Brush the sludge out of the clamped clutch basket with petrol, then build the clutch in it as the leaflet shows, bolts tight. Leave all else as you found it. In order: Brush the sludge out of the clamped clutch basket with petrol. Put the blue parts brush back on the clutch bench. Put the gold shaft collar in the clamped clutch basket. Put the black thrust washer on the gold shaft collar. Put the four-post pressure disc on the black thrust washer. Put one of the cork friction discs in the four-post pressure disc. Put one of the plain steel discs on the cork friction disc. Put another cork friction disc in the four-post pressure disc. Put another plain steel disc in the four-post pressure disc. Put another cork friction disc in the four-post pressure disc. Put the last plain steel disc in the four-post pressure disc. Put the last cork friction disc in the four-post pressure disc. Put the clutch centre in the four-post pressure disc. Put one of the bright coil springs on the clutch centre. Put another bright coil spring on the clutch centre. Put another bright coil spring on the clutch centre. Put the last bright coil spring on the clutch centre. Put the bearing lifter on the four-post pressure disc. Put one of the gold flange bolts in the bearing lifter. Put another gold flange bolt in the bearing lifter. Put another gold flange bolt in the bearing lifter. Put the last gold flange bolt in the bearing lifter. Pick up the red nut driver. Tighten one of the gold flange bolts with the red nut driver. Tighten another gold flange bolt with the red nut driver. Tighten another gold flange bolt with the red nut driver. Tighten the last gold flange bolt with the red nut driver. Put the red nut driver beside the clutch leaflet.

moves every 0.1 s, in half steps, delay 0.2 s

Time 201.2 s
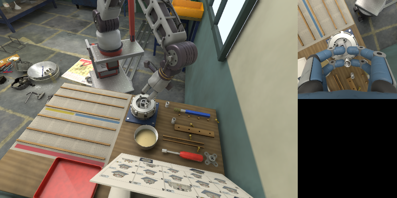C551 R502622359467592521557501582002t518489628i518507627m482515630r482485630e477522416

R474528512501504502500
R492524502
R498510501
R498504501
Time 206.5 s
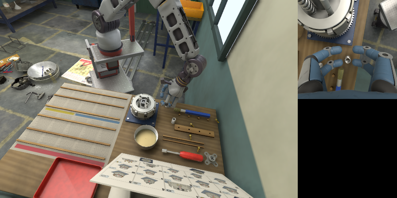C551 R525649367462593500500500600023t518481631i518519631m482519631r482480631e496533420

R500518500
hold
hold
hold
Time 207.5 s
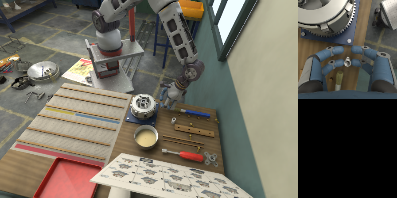C551 R525654367462593500500500600014t518486631i518515631m482516631r482484631e498535418

Rt500502497i500494496m500492495r500508495
hold
Ri500496498m500492496
hold
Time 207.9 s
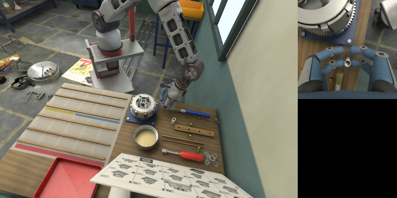C551 R525654367462593500500500600009t518487629i518511629m482515630r482485630e498535418

hold
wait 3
R500494500
R500484500
R500478500
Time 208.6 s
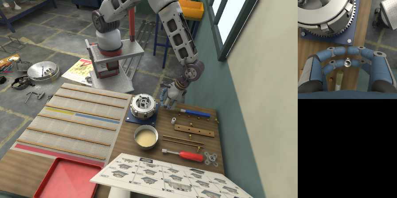C551 R525654367462593500500500600002t518489628i518507627m482515630r482485630e498535418

R500478500
R500484500
R500492500
hold
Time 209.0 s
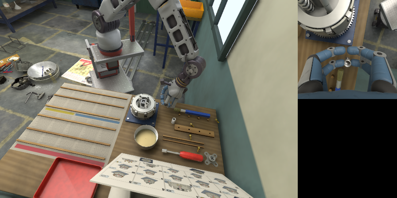C551 R525649367462593500500500600002t518489628i518507627m482515630r482485630e497533419

hold
R491478496499492498500
R476452490501484498500
R459434481501478498500
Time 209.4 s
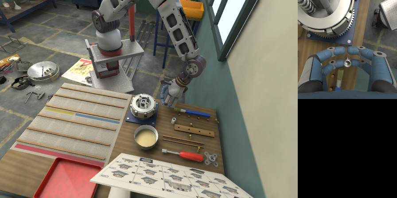C551 R525649367462593500499500600002t518489628i518507627m482515630r482485630e497533419

R443430471499476498500
R432426466499474498500
R425430464500472500500
R420436463500472500500
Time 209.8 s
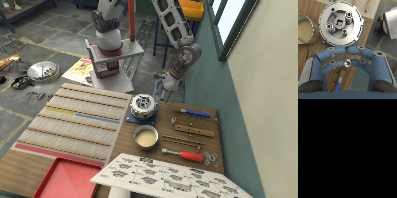C551 R515634362465594494483500598002t518489628i518507627m482515630r482485630e488523423

R420444461500472500500
R417466460499468502500
R420488463499466502500
R447516476499474502500
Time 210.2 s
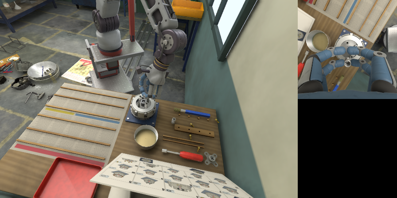C551 R498622354468594487462500592002t518489628i518507627m482515630r482485630e474513427

R478534490499486502500
R497528497
R500512500500498500500
hold
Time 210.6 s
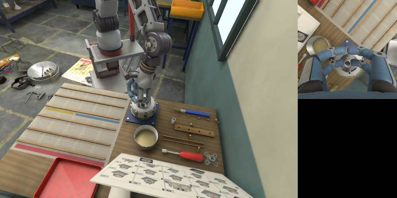C551 R489625350469593481448500585002t518489628i518507627m482515630r482485630e469511426

hold
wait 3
R498508501498502501500
R498516501
R498526501498500501500
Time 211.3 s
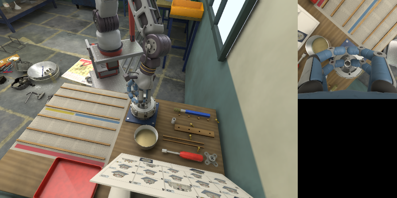C551 R489626350469593481447500585002t518489628i518507627m482515630r482485630e469512426

R500534500
R500538500
R500534500
R500520500
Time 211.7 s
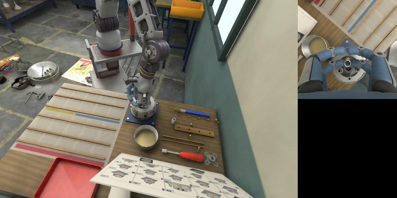C551 R488633350469593480447501585002t518489628i518507627m482515630r482485630e470513424

hold
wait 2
Rt500499500i500501500m500493496r500506497
Rt500496502i500505502m500498499r500502499
Rt500494502i500510503m500502500r500498500
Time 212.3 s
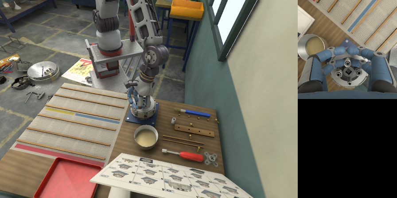C551 R488636350469593480447501585002t518489628i518507627m482515630r482485630e472515422

Rt500494503i500510504m500504501r500496501
hold
Rt500498501i500504501m500503500
Rm500501500
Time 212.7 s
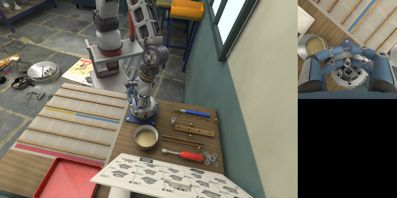C551 R488636350469593480447501585015t518484630i518515629m482517630r482483630e472515422

hold
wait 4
R500480500500504500500t500499500i500501500m500501500r500499500
R504460499499510498500
R515460500499532490500
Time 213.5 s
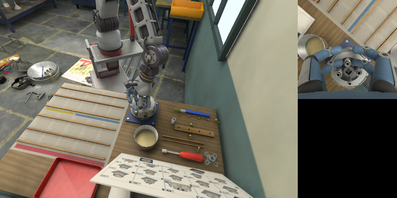C551 R488636350469593480448501585021t518482631i518519630m482519631r482481631e472515422

R524476497499554482500
R538490495498566478500
R549498496500570479500
R557504496503572482500
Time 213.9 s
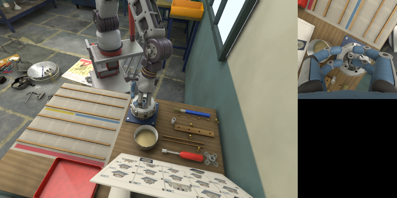C551 R491629350471595486468505595023t518481631i518519631m482520631r482481631e470514423

R559510495504572484500
R563514496504572486500
R565518495505574490500
R565522495508574493500
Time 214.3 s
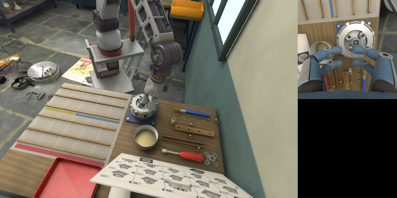C551 R505630349482598501529504596023t518481631i518520631m482520631r482480631e474519418

R563522496511572495500
R563524496512572497500
R563528496512574499500
R561530495515574500500
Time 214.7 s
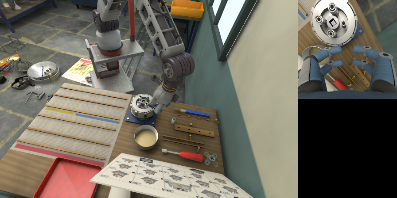C551 R519634348491598515575497566023t518481631i518520631m482520631r482480631e480529411

R555532496516572504500
R549534496517570508500
R541534496519564507500
R524532497514550506500
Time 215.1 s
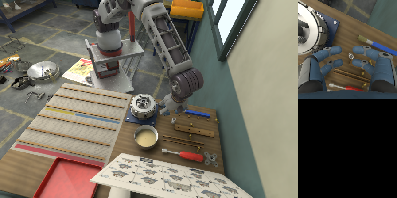C551 R532641348500596528598495517023t518481631i518520631m482520631r482480631e485541403

R510526499510532505500
R504514499505518503500
hold
hold
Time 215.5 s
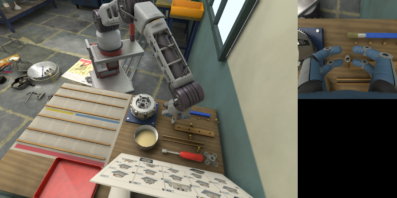C551 R537647348506593536599500484023t518481631i518520631m482520631r482480631e488551398

hold
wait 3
R498514501502500499500
R499528502
R501534502
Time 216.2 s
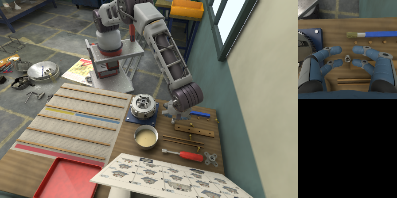C551 R537647347507593536598500482023t518481631i518520631m482520631r482480631e488551398

R500526500
R500518500
hold
R500500500
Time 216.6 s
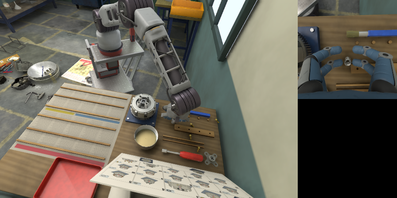C551 R537653348507593537598500482023t518481631i518520631m482520631r482480631e488555396

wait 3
Rt500504500i500497500m500496500r500504500
Rt500506500i500495500m500495500r500505500
Rm500495500r500505500
Ri500495500m500495500r500505500
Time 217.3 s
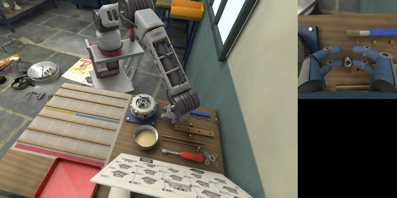C551 R537654348507593537598500482022t518481631i518519631m482519631r482481631e488555396

Rt500498499i500499499m500499499r500501499
Rt500500498i500497498m500496497r500504497
Rt500502498i500495497m500493496r500507496
Rt500504498i500494497m500491496r500509496
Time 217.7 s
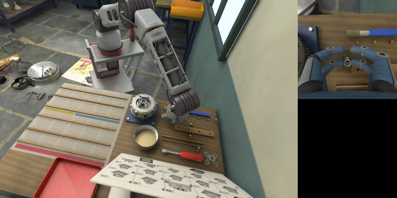C551 R537654348507593537598500482012t518486631i518514631m482516631r482485631e488555396

Rm500492496r500508496
Rt500501499
hold
hold
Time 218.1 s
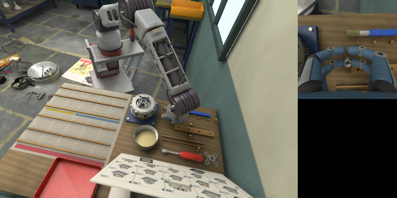C551 R537654348507593537598500482003t518489628i518508627m482515630r482486630e488555396

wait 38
R500494500
R500484500
R500478500
R500478500
R500484500
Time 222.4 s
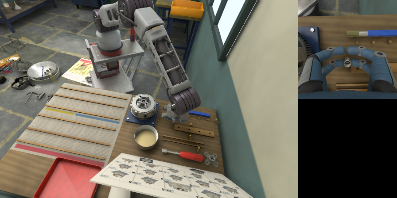C551 R537652348507593537598500482003t518489628i518508627m482515630r482486630e488554397

R500492500
hold
hold
R489476505500512500500
R476450511500524500500
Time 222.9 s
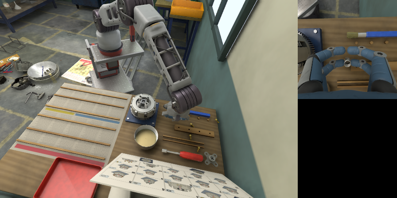C551 R537649348507593537598500482003t518489628i518508627m482515630r482486630e488552397

R455428524500534500500
R439426535500540500500
R426422538499542498500
R423432542502542499500
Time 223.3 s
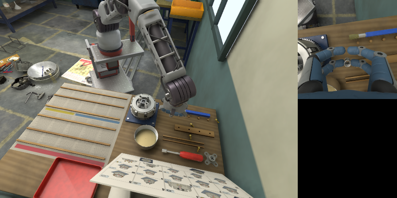C551 R532640350512593535595500467003t518489628i518508627m482515630r482486630e482541401

R417442543506546498500
R421456542508548498500
R442486530506538498500
R472514517504524499500
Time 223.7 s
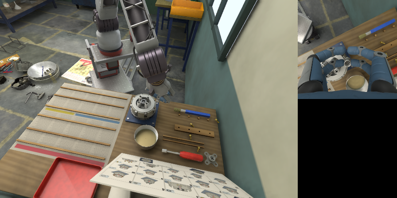C551 R516625360525592530579499438003t518489628i518508627m482515630r482486630e467519414

R489520505502512499500
R496508501
R500504500
hold
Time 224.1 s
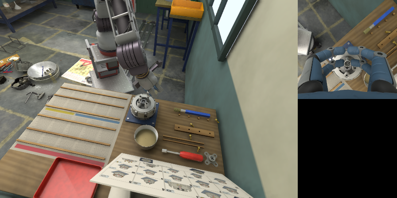C551 R508625364532591527564500424003t518489628i518508627m482515630r482486630e460514418

R500500500
hold
hold
R498508499
R497516497
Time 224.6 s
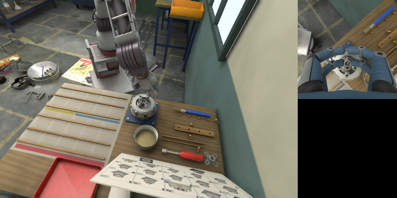C551 R508626364532591527564500423003t518489628i518508627m482515630r482486630e460514418

R498526499
R500534500
R500538500
R500534500
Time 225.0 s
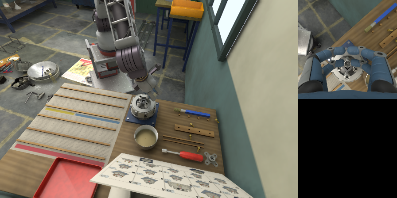C551 R507629364532591527564500423003t518489628i518508627m482515630r482486630e461515417

R500520500
R500508500
hold
hold
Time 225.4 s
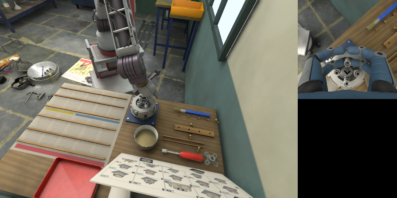C551 R507636364532591527564500423003t518489628i518508627m482515630r482486630e462518414

Rt500499501i500501501m500493497r500506497
Rt500497502i500505502m500498499r500502499
Rt500494502i500509503m500502500r500498500
Rt500494502i500509503m500504501r500496501
Ri500507502
hold
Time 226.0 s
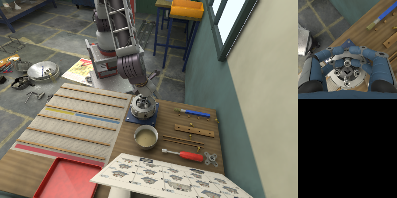C551 R507636364532591527564500423013t518485629i518513629m482516630r482484630e462518414

Rm500501500
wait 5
R501476498500504500500t500497500i500503500m500503500r500497500
R510456491498512501500t500495500i500505500m500505500r500495500
R534462467496526499500
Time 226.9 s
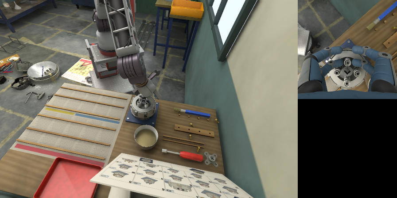C551 R507636364532591527564500423021t518482630i518518630m482519631r482482631e462518414

R562482442495538497500
R575498430496540495500
R581506428496538493500
R580514426496534493500
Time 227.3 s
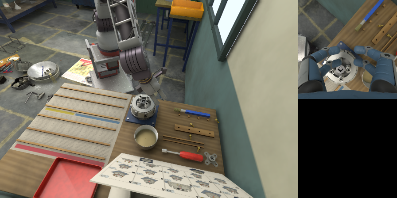C551 R515629357536591518549498413030t518477630i518523630m482523631r482477631e463517415

R580514426496532493500
R578518425498532492500
R579520427497532490500
R580522426499530490500
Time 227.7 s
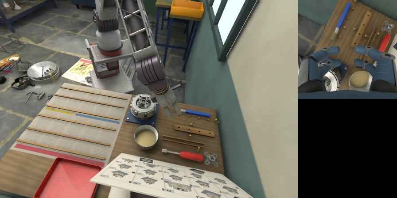C551 R530630342543590507528495404031t518477630i518523630m482524631r482477631e470525409

R580522426499530488500
R579526427499530488500
R577526427499530488500
R579530427500530485500
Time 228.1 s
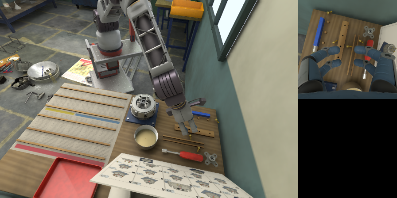C551 R547634326549587496505493400031t518477630i518523630m482524631r482477631e479539401

R579532429499530484500
R575538430501532483500
R569540436501532481500
R551540454501528483500
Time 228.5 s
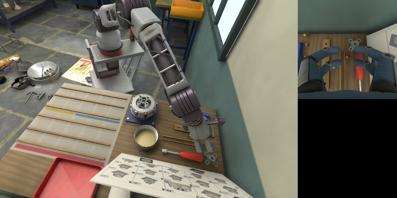C551 R564640310554583485482494402031t518477630i518523630m482524631r482477631e487558394

R529534473502522485500
R513522486499514490500
R505510494499506496500
hold
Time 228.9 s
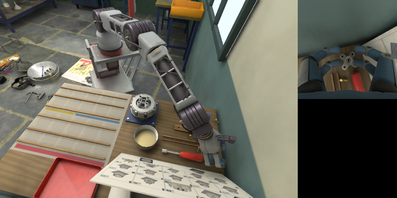C551 R578648297560576474459500409031t518477630i518523630m482524631r482477631e492576391

hold
R500502500
hold
hold
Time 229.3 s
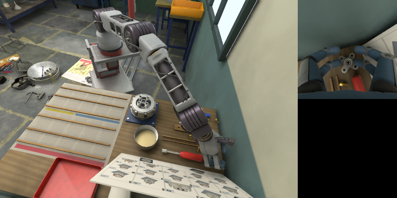C551 R578650296560575472457500410031t518477630i518523630m482524631r482477631e492576391

hold
R499512498
R499522496498502501500
R499528498
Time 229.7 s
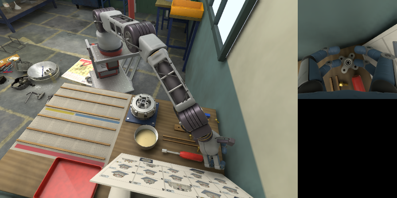C551 R578650296560574472457500410031t518477630i518523630m482524631r482477631e492576391

R500522500
R500516500
hold
R500500500
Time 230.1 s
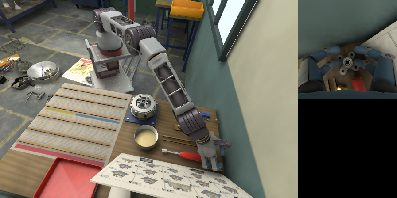C551 R578655296560574470456500410031t518477630i518523630m482524631r482477631e493579390

hold
Rt500503500i500498500m500498500r500502500
Rt500507500i500495500m500495500r500505500
Rt500506500m500495500r500505500
Ri500495500m500495500r500505500
Rt500502500i500496500m500499500r500500499
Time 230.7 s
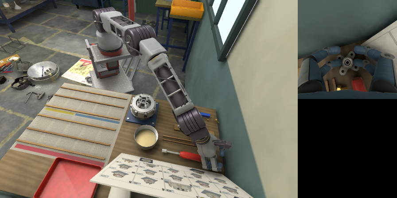C551 R578656296560574470456500410027t518479631i518522630m482522631r482478631e493580390

Rm500500499r500500499
Rt500498499i500499499m500497498r500503498
Rt500500499i500496498m500493497r500508497
Rt500503497i500492495m500488495r500512495
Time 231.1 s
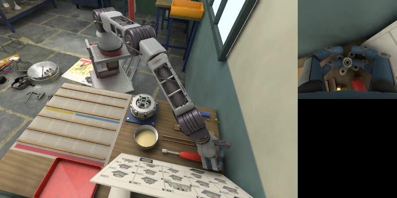C551 R578656296560574470456500410017t518483630i518516630m482520631r482480631e493580390

Rt500506497i500490495m500486494r500514494
hold
Rt500502499r500513494
R500496500i500499500
R500484500m500488494
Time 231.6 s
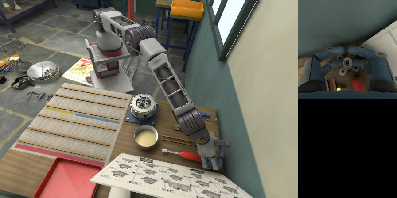C551 R578656296560574470456500410004t518488627i518508625m482518630r482481630e493580390

R500472500t500496504i500509506m500497501r500504501
R500478500m500496501
Rt500497503r500505500
Rm500494498r500506498
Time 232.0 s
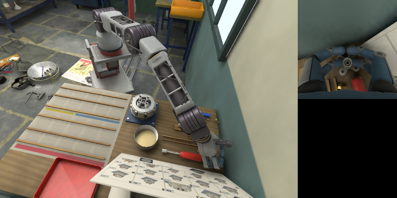C551 R578653296560574470456500410004t518487628i518508626m482519630r482481631e493578390

Rm500493497r500507497
R498496501500498500500
R490478507500486506500m500492497r500508497
R480458516500474513500m500492496r500509496
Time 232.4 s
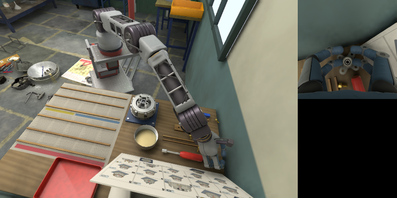C551 R578652296560574470456500410015t518484631i518515631m482519633r482481633e493577391

R460446533501464518500m500491496
R441444547502458520500m500490496r500510495
R427448557501456516500m500490496
R424458562502456514500m500489495r500511494
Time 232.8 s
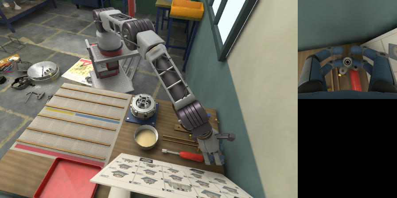C551 R574644300558579481472497404015t518484631i518515631m482519632r482481632e490572391

R421462563502458514500
R421466565503458512500m500488494r500512494
R419468565505458509500r500512494
R421474565506458507500m500487494
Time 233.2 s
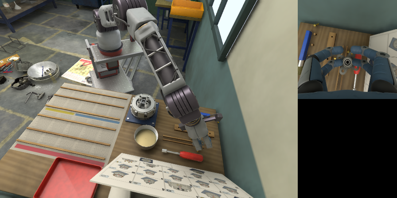C551 R557635313552585498504495400015t518484631i518515631m482519632r482481632e482553394

R419476565506458505500m500487493r500513493
R417478566507458504500
R417478566507458502500m500486493r500514493
R419482565508458500500m500486493r500514493
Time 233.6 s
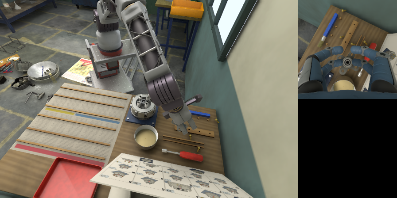C551 R540629328546587516535499406015t518484631i518515631m482519632r482482632e474540398

R418484568510458497500m500485492r500515492
R418488568511456495500
R417490566510454493500
R419496565512452490500m500484492r500516491
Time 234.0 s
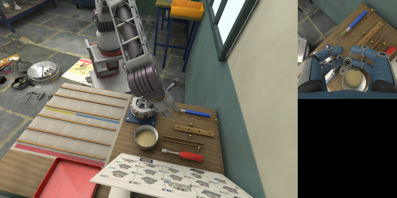C551 R522624343539586534561503421015t518484631i518515631m482518631r482482631e467531401

R428504559515450487500
R443514546516452485500r500517491
R466524527511468488500m500483491
R486530510507484494500
